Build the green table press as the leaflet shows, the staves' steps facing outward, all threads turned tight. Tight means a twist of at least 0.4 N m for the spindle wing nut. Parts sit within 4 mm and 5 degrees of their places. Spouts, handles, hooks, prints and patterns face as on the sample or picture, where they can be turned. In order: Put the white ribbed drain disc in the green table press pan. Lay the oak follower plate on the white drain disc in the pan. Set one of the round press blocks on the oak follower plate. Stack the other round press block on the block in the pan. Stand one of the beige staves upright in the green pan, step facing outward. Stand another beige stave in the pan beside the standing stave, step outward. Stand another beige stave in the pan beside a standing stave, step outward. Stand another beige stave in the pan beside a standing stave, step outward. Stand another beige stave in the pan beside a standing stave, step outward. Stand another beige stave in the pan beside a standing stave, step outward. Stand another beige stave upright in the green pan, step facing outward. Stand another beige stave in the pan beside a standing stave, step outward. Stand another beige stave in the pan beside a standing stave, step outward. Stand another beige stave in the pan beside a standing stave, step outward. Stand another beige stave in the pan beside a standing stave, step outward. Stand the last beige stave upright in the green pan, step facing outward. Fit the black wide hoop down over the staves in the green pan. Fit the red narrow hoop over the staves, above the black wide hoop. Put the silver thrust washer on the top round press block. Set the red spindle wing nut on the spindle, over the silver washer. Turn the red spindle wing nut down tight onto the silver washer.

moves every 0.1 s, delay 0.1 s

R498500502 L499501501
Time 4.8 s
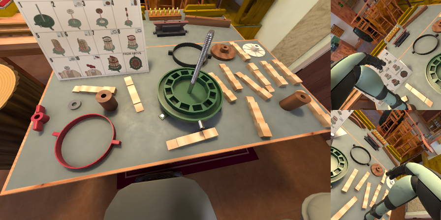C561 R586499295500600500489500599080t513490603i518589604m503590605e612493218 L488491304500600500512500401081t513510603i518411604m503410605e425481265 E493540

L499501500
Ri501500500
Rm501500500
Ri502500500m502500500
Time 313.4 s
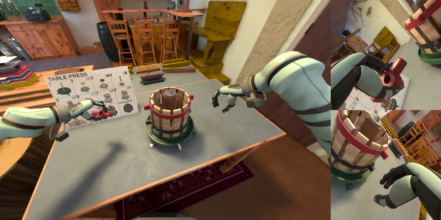C545 R551572326500600500449500586023t512521604i520557605m506557605e613568273 L433583330527589537459545421027t513482604i520442605m505442605e367527244 E500532

L535472527497483497500
L537471527496483498500
L539471525495484499500
L540472522494484499500e544469543
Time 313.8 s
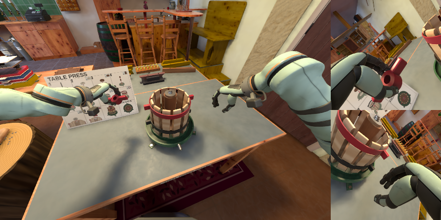C545 R551572326500600500449500586023t512521604i520557605m506557605e612568273 L449571341521590537481541411027t513482604i520442605m505442605e375520260 E500532

L541473519492484500500e552465539
L543475515491484501500e558466534
L545478509491484501500e563468528
L546481505490485502500e566470521
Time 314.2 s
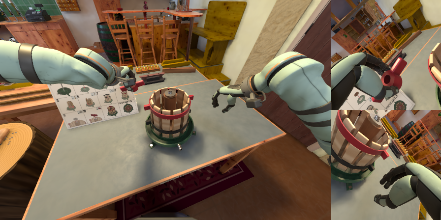C545 R551572326500600500449500586023t512521604i520557605m506557605e612568273 L467560348512595529504529404027t513482604i520442605m505442605e395508276 E500532

L546484499489486502500e569472514
L546487494488487502500
L545490489488488502500
L543495486489488501500
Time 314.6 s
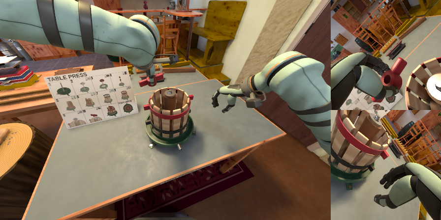C545 R551572326500600500449500586023t512521604i520557605m506557605e612568273 L487554346503599514524513404027t513482604i520442605m505442605e422497283 E500532

L535498487491490501500
L526501490493493501500
L515503494496496500500
L506503497
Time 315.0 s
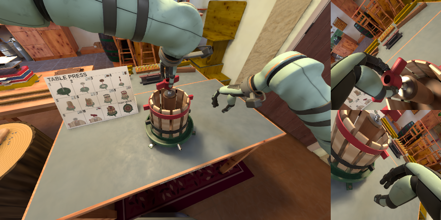C545 R551572326500600500449500586023t512521604i520557605m506557605e612568273 L502554340500600501537501407027t513482604i520442605m505442605e442495284 E500532

L501502500499500500500
L499501501
hold
hold
L497501501500499501500t501481495
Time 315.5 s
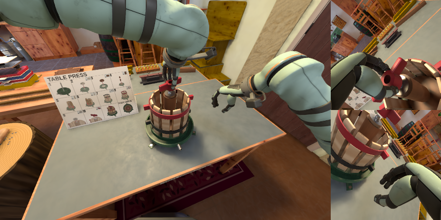C545 R551572326500600500449500586023t512521604i520557605m506557605e612568273 L503554340500600500538500407027t513482604i520442605m505442605e445496284 E500532

L497502502500499502500
L498503502
L498503501
L498504500
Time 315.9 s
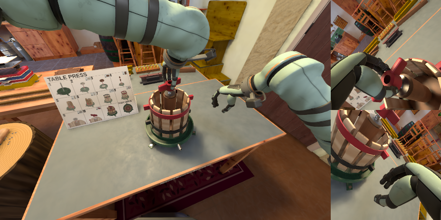C545 R551572326500600500449500586023t512521604i520557605m506557605e612568273 L503555340498600500539501408027t512482604i520442605m505442605e446496284 E500532

L499505501
L499504501
L498503501499504500500
L498502501499523500500
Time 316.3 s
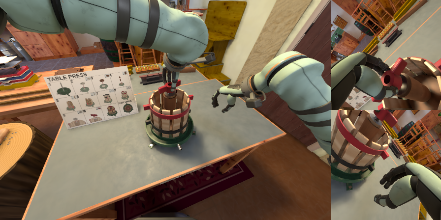C545 R551572326500600500449500586023t512521604i520557605m506557605e612568273 L503557340498600500539501408027t512482604i520442605m505442605e446496284 E500532

L499500502499543500500
L498500502498552499500
L498500502499553499500
L499500502499553499500
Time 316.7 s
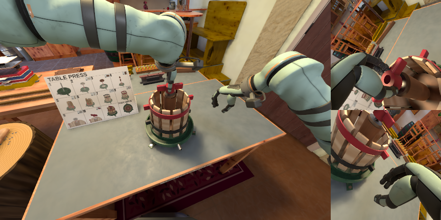C545 R551572326500600500449500586023t512521604i520557605m506557605e612568273 L503558340498600499485499401027t513482604i520442605m505442605e429504289 E500532

L499499502499550500500
L499499502499531499500
L499499502499511499500
L499499502
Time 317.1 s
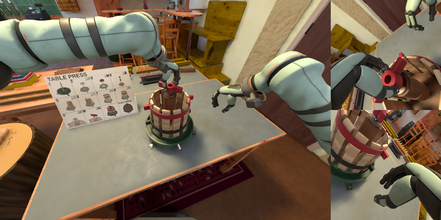C545 R551572326500600500449500586023t512521604i520557605m506557605e612568273 L503558340498600500427498432027t514482604i521442605m505443605e418518294 E500532

Lt499480494i498510497
L499500502t499484496i498508498m500505498
Lt499495499i499503499m500502499
L498499502t500501500i500499500m500499500
Lt500501500i501499500m500499500
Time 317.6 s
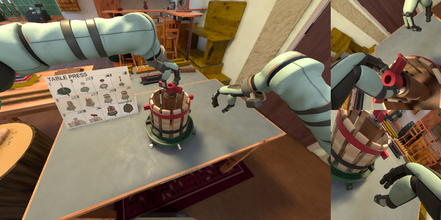C545 R551572326500600500449500586023t512521604i520557605m506557605e612568273 L503558340498600500425498434029t514483605i520442605m505442605e418518295 E500532

L499499501t500502500i501498500m500498500
L499497501t500502500i500498500m500497500
L499494501t500505500i500493500m500494500e509491499
L499490500500498500500t499507500i500491500m500490500e508486496
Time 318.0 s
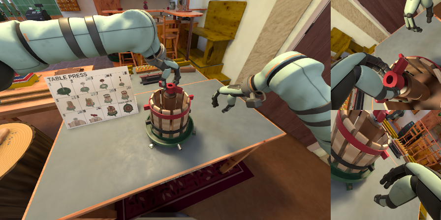C545 R551572326500600500449500586023t512521604i520557605m506557605e612568273 L503556340498600500425498434034t514486605i521439605m505440605e418518294 E500532

L498488500501495499500t499505500i500492500e507487496
L495488500502492499500e504486494
L494489499503490498500i499498500
L493493497503487498500
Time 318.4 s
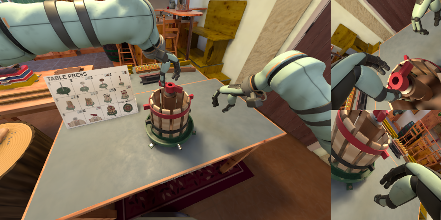C545 R551572326500600500449500586023t512521604i520557605m506557605e612567273 L502550339499600502432501427048t513491605i521431605m505431605e418513292 E500532

L491497497504484498500
L492499498504483497500
L492499498504483497500
L491499498504483498500
